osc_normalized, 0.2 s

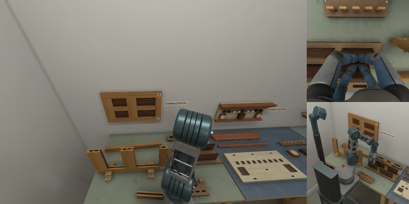R 437 -74 116, 0 0 -100, 70 71 0, 8, tips 0 -13 156, 13 0 156, 0 14 157, -14 0 156. Base. Camera 30 158 785, 85 -5 -52, -5 -100 0

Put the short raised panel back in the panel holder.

[0.002, -0.004, -0.059, 0.000, 0.000, 0.000, 1.00, 0.000, 0.000, 0.000, 0.000, 0.000, 0.000, 0.000, 0.000, 0.000, 0.000, 0.000, 0.000, 0.000, 0.000, 0.000]
